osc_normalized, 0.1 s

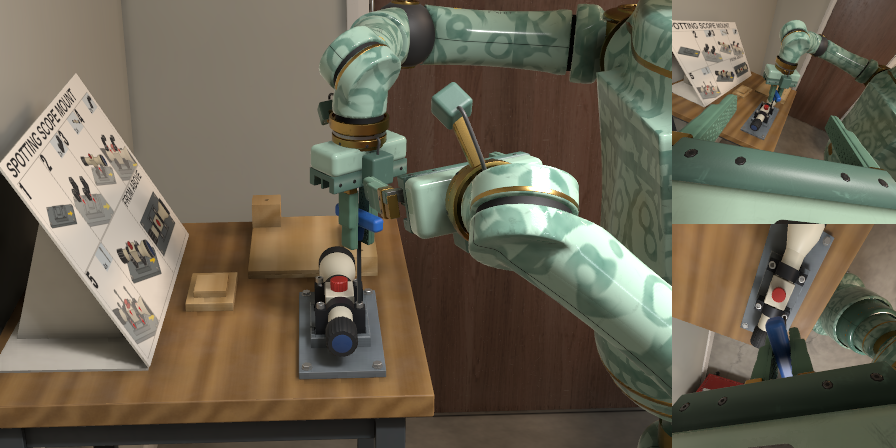R 455 -7 151, 2 -2 -100, -80 -60 0, 15. L 396 285 327, 19 -96 -18, -97 -21 10, 110. Base. Camera 510 1241 666, -2 -93 -37, -100 3 -1

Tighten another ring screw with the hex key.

[-0.003, -0.002, 0.000, -0.002, 0.001, -0.348, 1.00, 0.000, 0.000, 0.000, 0.000, 0.000, 0.000, -1.00, 0.000, 0.000, 0.000]
